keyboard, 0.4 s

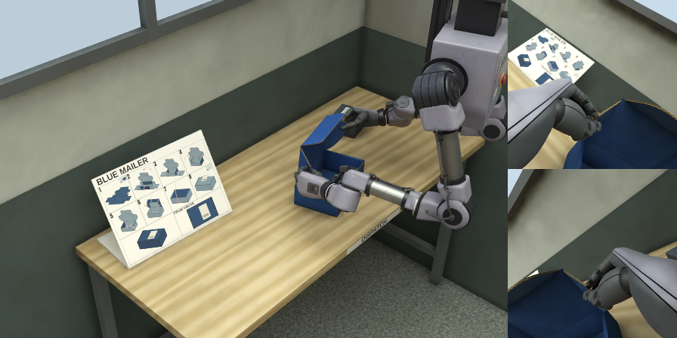R 304 1267 2053, -79 28 -54, -58 -10 81, 0, tips 16 37 125, 21 52 126, 5 51 125, -11 48 120, -28 49 110. L 162 1269 1782, -1 28 96, 99 10 -2, 0, tips 16 -37 124, 21 -53 125, 5 -52 125, -11 -48 121, -28 -48 110. Base. Camera 1451, -1 58 82, 100 1 0

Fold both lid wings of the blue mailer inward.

R> d4 f1 s6 z2 thumb -2 -22 8 index 1 12 5 middle 0 8 3 ring 0 1 0 L> d7 z2 thumb -2 20 7 index 1 -11 4 middle 0 -8 3 ring 0 -1 0
